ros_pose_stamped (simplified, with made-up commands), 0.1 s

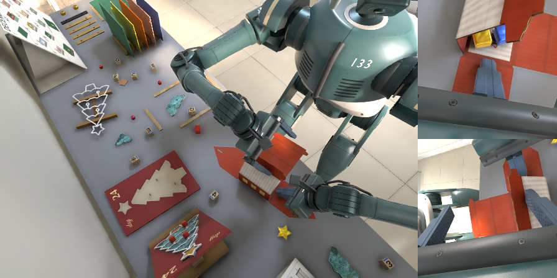R 359 26 136, -32 57 -76, 93 7 -35, 110. L 396 85 17, 6 -62 -78, -100 -8 -1, 0. Base. Camera 713 161 816, -33 -38 -86, -69 73 -6
right_pose: {position: {x: 0.3590, y: 0.0264, z: 0.1357}, orientation: {x: -0.677, y: -0.649, z: -0.084, w: 0.338}}
right_gripper: {position: 0.1095}
left_pose: {position: {x: 0.3962, y: 0.0853, z: 0.0168}, orientation: {x: 0.693, y: -0.641, z: 0.245, w: 0.222}}
left_gripper: {position: 0.0000}
base: {forward: 0.0000, left: 0.0000, turn_left: 0.000}

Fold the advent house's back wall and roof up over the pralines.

right_pose: {position: {x: 0.3362, y: 0.0247, z: 0.1282}, orientation: {x: -0.676, y: -0.649, z: -0.082, w: 0.339}}
left_pose: {position: {x: 0.3961, y: 0.0860, z: 0.0080}, orientation: {x: 0.696, y: -0.641, z: 0.238, w: 0.219}}
left_gripper: {position: 0.0020}
base: {forward: -0.0001, left: -0.0001, turn_left: 0.000}
